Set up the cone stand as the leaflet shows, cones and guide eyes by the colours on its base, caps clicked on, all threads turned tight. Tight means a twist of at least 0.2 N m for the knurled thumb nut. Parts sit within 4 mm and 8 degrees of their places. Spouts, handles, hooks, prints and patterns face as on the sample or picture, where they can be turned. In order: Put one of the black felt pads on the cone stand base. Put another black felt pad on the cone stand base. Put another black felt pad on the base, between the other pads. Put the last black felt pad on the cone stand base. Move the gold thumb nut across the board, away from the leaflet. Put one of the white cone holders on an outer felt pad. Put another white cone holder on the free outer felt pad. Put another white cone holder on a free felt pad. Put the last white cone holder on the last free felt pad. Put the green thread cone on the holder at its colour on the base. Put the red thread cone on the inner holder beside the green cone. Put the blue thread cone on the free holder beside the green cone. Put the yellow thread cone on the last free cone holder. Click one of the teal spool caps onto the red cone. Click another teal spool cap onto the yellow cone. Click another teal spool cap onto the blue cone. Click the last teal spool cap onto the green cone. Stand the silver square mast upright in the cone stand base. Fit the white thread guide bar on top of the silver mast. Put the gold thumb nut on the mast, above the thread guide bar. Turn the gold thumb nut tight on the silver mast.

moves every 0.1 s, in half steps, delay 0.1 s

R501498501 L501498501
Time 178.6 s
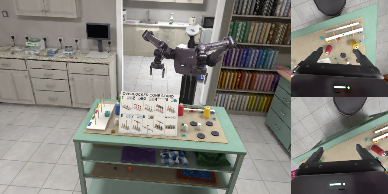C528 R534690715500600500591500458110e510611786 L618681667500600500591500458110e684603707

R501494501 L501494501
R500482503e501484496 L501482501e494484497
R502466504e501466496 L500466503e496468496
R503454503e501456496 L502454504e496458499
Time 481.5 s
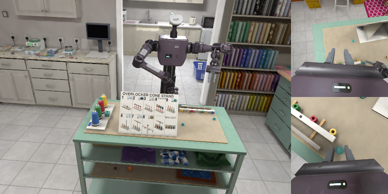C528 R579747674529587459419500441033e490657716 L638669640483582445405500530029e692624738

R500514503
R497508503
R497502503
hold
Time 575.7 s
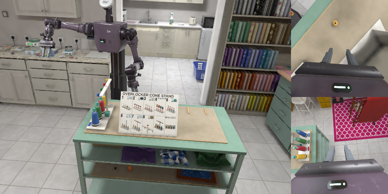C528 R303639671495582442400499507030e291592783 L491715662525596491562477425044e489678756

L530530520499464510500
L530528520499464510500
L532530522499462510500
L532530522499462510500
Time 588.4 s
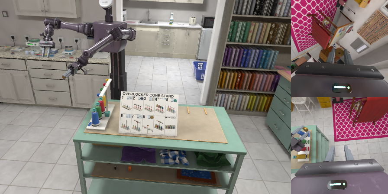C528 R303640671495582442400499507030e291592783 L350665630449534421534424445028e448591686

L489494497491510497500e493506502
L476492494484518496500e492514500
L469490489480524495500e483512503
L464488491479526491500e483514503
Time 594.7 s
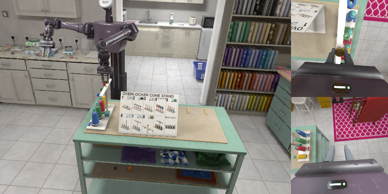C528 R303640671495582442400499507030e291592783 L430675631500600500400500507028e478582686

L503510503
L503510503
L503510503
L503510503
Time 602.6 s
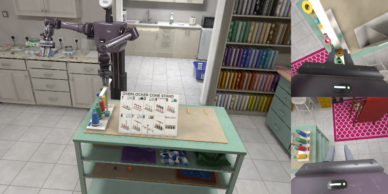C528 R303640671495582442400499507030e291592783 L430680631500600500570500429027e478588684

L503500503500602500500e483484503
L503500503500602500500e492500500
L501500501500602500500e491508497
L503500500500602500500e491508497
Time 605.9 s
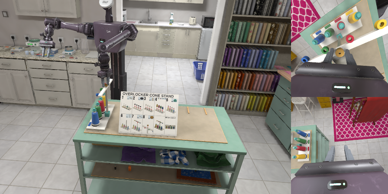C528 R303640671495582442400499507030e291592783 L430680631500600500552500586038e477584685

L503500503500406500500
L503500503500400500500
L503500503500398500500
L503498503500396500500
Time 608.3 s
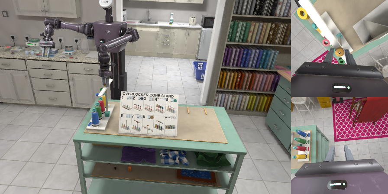C528 R303640671495582442400499507030e291592783 L430680631500600500588500452038e479591684

L503498503500400500483
L503498503500414500500
L503500503500434500500
L503500503500464500500
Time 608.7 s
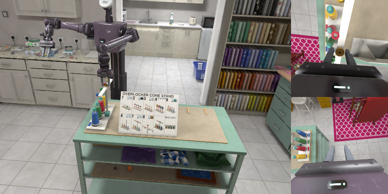C528 R303640671495582442400499507030e291592783 L430680631500600500600500509038e480593683

L503500503500488500500
hold
hold
hold
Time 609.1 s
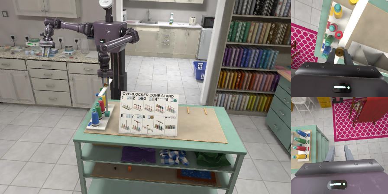C528 R303640671495582442400499507030e291592783 L430680631500600500598500520026e480594683

hold
L503498503500528500500
L503498503500560500500e487484502
L503498503500582500500
L502498504500594500500
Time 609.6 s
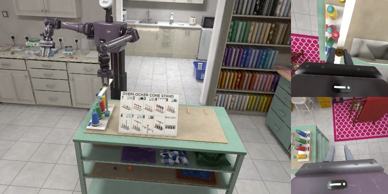C528 R303640671495582442400499507030e291592783 L430680631500600500596500472026e480591684

L502498504500600500500
L503498503500602500500e482482502
L503498503500602500500
L503498503500602500500
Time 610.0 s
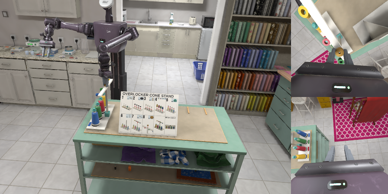C528 R303639671495582442400499507030e291592783 L430680631500600500557500418026e478587684

L503498503500604500500
L501498501500604500500e490504499
L503498503500602500500
L503498503501602501500e493504499
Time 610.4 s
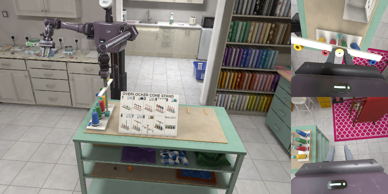C528 R303640671495582443400499507030e291592783 L430680631500600500482500402026e477585685

L503498503499602501500
L503498503499602501500e491506497
L503498503500602500500e490512496
L501498501500602500500
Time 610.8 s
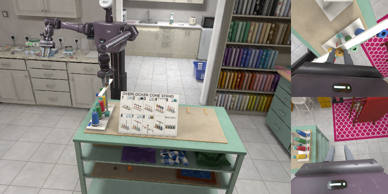C528 R303640671495582442400499507030e291592783 L430681631500600500413500451026e477586685

L503498503500602500500e490502499
L503498503500602500500e494510497
L503498503501602501500
L503498503501604501500e490502499
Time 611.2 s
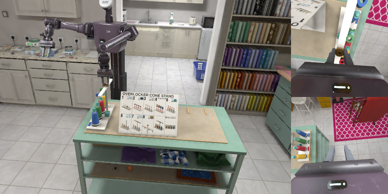C528 R303639671495582442400499507030e291592783 L430681631500600501401500517026e477585685

L502498504499604501500
L503498503499602501500e491504497
L501498501500602500500e493512496
L503498503500602500500
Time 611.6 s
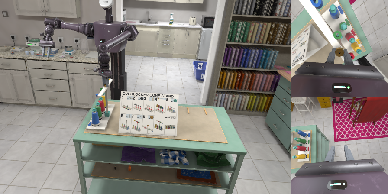C528 R303639671495582442400499507030e291592783 L430681631500600500443500582026e477586684

L503498503500602500500e490502499
L503498503500602500500e493506499
L503498503501602501500e490504499
L503498503501600501500
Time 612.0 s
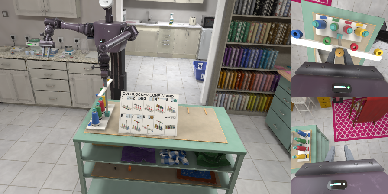C528 R303640671495582442400499507030e291592783 L430681631500600500517500599026e477585685

L502498504500586500500
L502498504500566500512
L503498503500536500500
hold
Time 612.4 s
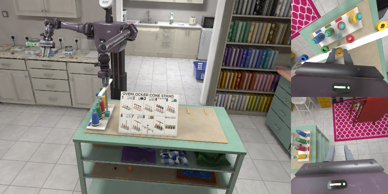C528 R303640671495582442400499507030e291592783 L430681631500600500562500578026e476582685

L503498503500502500500
L503498503
hold
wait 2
L503498503500470500500
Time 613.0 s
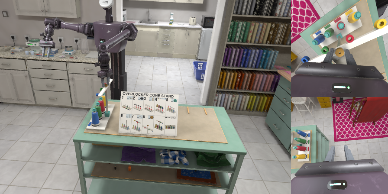C528 R303640671495582442400499507030e291592783 L430680631500600500563500578038e476582685

L503498503500440500500
L503500503500420500500
L501500501500406500500
L503500503500398500500
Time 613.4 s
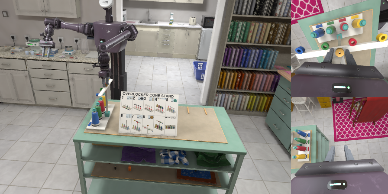C528 R303640671495582442400499507030e291592783 L430680631500600500519500598038e477586684

L503498503500398500500
L503498503500398500500
L503500503500398500500
L503500503499398499500e496508499
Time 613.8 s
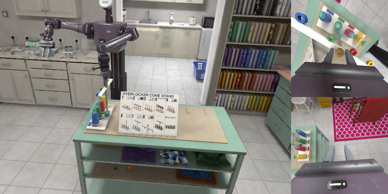C528 R303640671495582442400499507030e291592783 L430680631500600501444499583038e479591683

L503498503499398499500e490500499
L500496503500398500500e492498500
L503498503500398500500
L503498503500398500500e493504499
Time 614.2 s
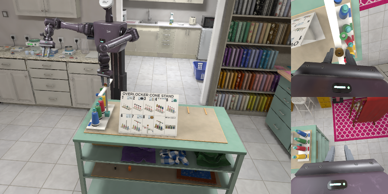C528 R303640671495582442400499507030e291592783 L430680631500600500402500520038e480591683

L503500503500398500500e490502499
L503500503500398500500e487498499
L503500503500398500500e487498499
L501498501499398499500
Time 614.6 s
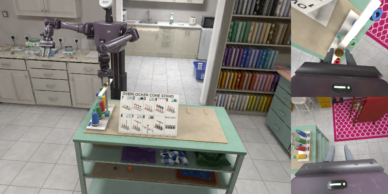C528 R303640671495582443400499507030e291592783 L430681631500600501417500445038e479590684

L502498504500398500500e489504497
L504500504500398500500
L503498503500398500500e490500499
L503500503500396500500
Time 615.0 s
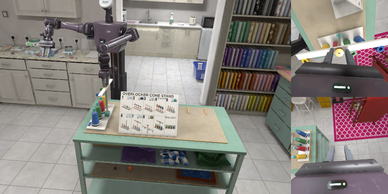C528 R303639671495582442400499507030e291592783 L430681631500600500489500401038e480591684

L501496501500398500500e486502498
L503500503500398500500
L503498503500398500500e490500499
L504500504500398500500e490500499
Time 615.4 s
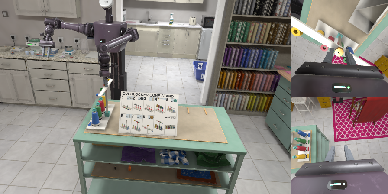C528 R303640671495582442400499507030e291592783 L430680631500600500555500416038e480591684

L503498503500398500500e487498499
L503498503500396500500
L501498501500400500482e490504499
L503500503500416500500
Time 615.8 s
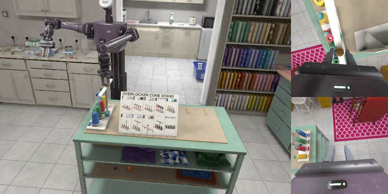C528 R303640671495582442400499507030e291592783 L430680631500600500598500479038e480591684

L502498504500436500500
L503500503500464500500
L503500503500488500500
hold
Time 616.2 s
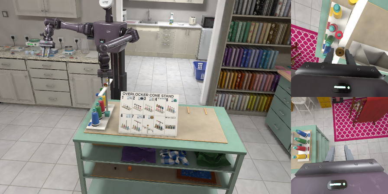C528 R303640671495582442400499507030e291592783 L430680631500600500598500519026e480592683

hold
hold
hold
L503498503500528500500
L503498503500560500500e486488500
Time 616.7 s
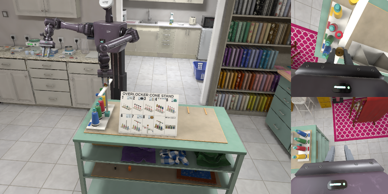C528 R303640671495582442400499507030e291592783 L430680631500600500599500511026e480592683

L503498503500582500500
L503498503500594500500
L503498503500600500500e483480503
L503498503500602500500
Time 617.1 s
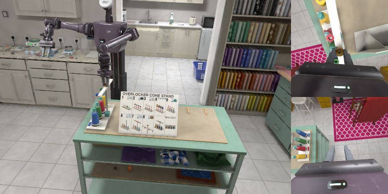C528 R303640671495582442400499507030e291592783 L430680631500600500584500445026e479588684

L503498503500602500500
L503498503500602500500e486494500
L503498503500602500500e490504499
L503498503500602500500
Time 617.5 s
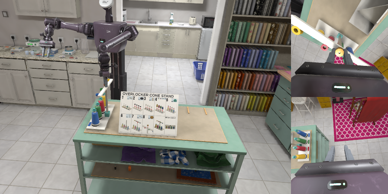C528 R303640671495582443400499507030e291592783 L430681631500600500511500401026e477585685

L503498503500602500500e490502499
L503498503500602500500e494508497
L503498503500604500500
L503498503499602501500e491504497
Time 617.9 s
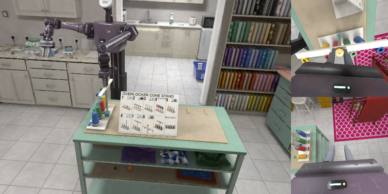C528 R303639671495582442400499507030e291592783 L430681631500600501445501417026e477585685

L503498503499602501500
L501498501500602500500e490504499
L501498501500602500500e491510497
L503498503499604501500e494508497
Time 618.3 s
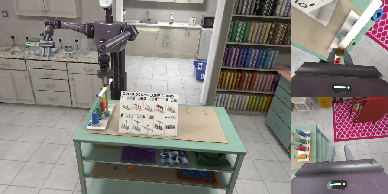C528 R303640671495582443400499507030e291592783 L430681631500600500401500489026e477585685

L503498503499604501500e494506497
L503498503500602500500e491506497
L501498501501602501500
L503498503501602501500e494502500
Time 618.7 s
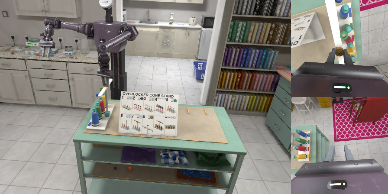C528 R303639671495582442400499507030e291592783 L430681631500600500416500555026e477585685

L502498504499602501500
L502498504500602500500e493504499
L501498501501602501500e494512497
L503498503501602501500e494508497
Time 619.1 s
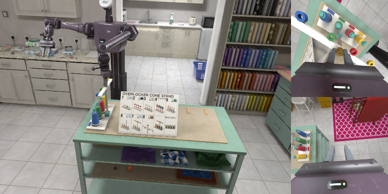C528 R303640671495582443400499507030e291592783 L430681631500600500489500599026e477585685

L503496503501604501500e493504499
L502496504501600501500
L502498504500584500500
L502498504500566500512
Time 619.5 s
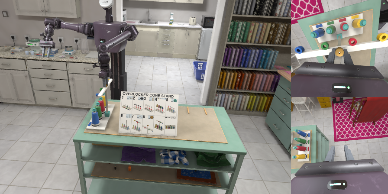C528 R303640671495582443400499507030e291592783 L430681631500600500550500587026e477584685

L503498503500536500500
hold
L503496503
L503496503501500501500
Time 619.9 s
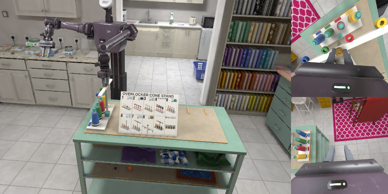C528 R303640671495582442400499507030e291592783 L430680631500600500563500578038e476583685

hold
L503500503500500500500
hold
hold
L503500503500472500500
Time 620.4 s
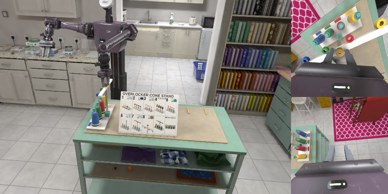C528 R303640671495582442400499507030e291592783 L430680631500600500563500578038e476583685

L503498503500440500500
L503498503500418500500
L503500503500406500500
L503500503500400500500
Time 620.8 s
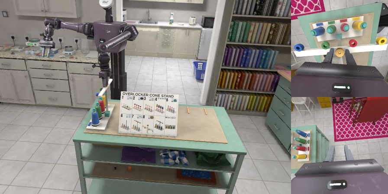C528 R303640671495582442400499507030e291592783 L430680631500600500510500599038e478587684

L503500503500396500500
L503498503500396500500
L503498503500398500500e493516496
L503500503500398500500e491508497
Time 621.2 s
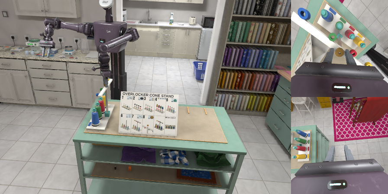C528 R303640671495582443400499507030e291592783 L430681631500600501430499571038e480591684

L503498503499398499500e487498499
L503498503499398499500
L502498504500398500500e490502499
L503500503500396500500
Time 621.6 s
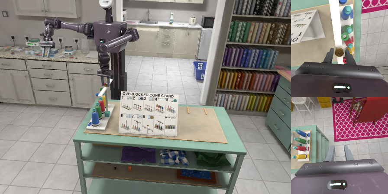C528 R303640671495582442400499507030e291592783 L430681631500600500401500510038e480591684

L501498501500398500500e487500499
L503500503500398500500
L503496503500398500500e490500499
L504498504500396500500e490498499
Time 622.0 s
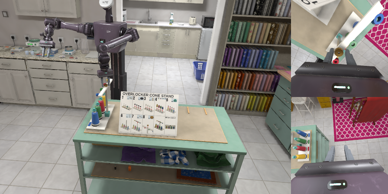C528 R303640671495582442400499507030e291592783 L430680631500600501422500437038e480591684

L502498504500398500500e490500499
L503500503500398500500
L503500503500398500500e489504497
L503500503500396500500
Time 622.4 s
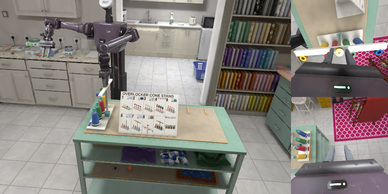C528 R303639671495582442400499507030e291592783 L430680631500600500499500400038e480591684

L501498501500398500500e490502499
L503500503500398500500e487498499
L503498503500398500500e487498499
L503498503500398500500e486502498
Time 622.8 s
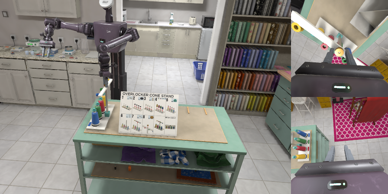C528 R303640671495582443400499507030e291592783 L430680631500600500563500422038e480591684

L503498503500396500500e489506497
L503498503500396500500e490502499
L503500503500400500483
L502498504500416500500
